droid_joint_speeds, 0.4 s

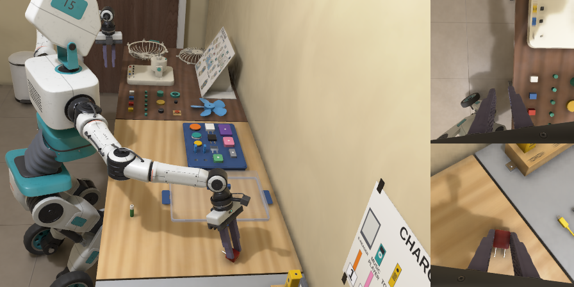R joints 82 96 -83 57 -101 71 35, 295 -844 33, 12 -36 -93, -95 -32 0, 32. L joints 136 71 -118 103 -73 102 102, 400 400 162, 1 0 -100, 95 -31 0, 26. Torso joints 207. Base. Camera -403 -1572 1091, 52 66 -55, 82 -56 10

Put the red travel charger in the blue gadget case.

[0.13, 0.04, 0.35, 0.10, -0.17, 0.36, -0.27, 0.84, 0.00, 0.00, 0.00, 0.00, 0.00, 0.00, 0.00, 0.80, 0.000, 0.000, 0.000, 0.000]
